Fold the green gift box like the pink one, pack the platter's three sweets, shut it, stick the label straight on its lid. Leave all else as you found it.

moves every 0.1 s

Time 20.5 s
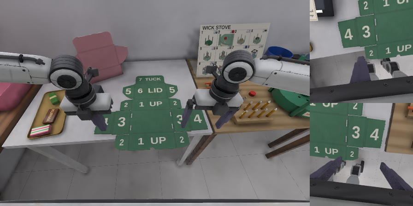C551 R543613313495600497600505501128e613543282 L449614311500600500600500504000e385519283 E500552

R495501504503497496500e490494510
R497500503502498498500e494494506
R499500501501499499500
hold
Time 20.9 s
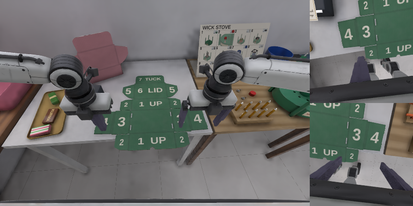C551 R541613314500600500600500504128e610540285 L449613311500600500600500504000e385519283 E500552

hold
hold
R500510500500500500460 L500510499
R500520499500500500460 L500521499
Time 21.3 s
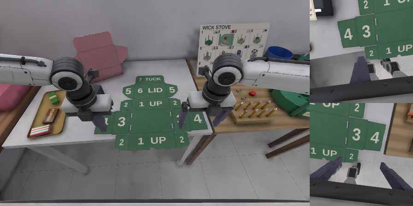C551 R541616314500600500600500504128e610540285 L449616310500600500600500504000e385520283 E500552

R500524498500500500460 L500525499
R500524499 L501524499
R499524499500500500460 L501523498
R500524499500500500460 L500523498e505509506
